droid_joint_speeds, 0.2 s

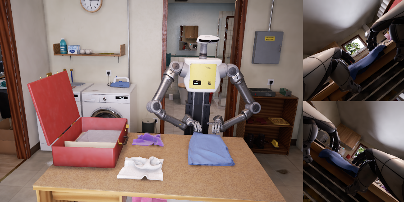R joints 34 32 -115 102 -66 -98 120, 399 -42 -6, 77 18 -61, 60 15 79, 78, tips 11 4 134, 25 98 136, 7 99 135, -12 99 131. L joints 1 38 -73 104 -90 -60 116, 399 81 -6, 76 -19 -62, -60 15 -79, 78, tips 11 -4 134, 25 -99 136, 7 -98 135, -12 -99 131. Torso joints 764. Base. Camera 2144 -264 729, -96 -8 -27, -9 100 1

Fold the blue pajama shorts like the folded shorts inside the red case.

[0.06, 0.02, 0.06, -0.05, 0.06, 0.11, 0.06, 0.24, 0.000, 0.000, 0.000, 0.000, 0.000, 0.000, 0.000, 0.000, 0.000, 0.000, 0.000, 0.000, 0.09, -0.01, 0.04, -0.08, 0.05, 0.08, 0.06, 0.24, 0.000, 0.000, 0.000, 0.000, 0.000, 0.000, 0.000, 0.000, 0.000, 0.000, 0.000, 0.000, 0.000, 0.000, 0.000, 0.00]
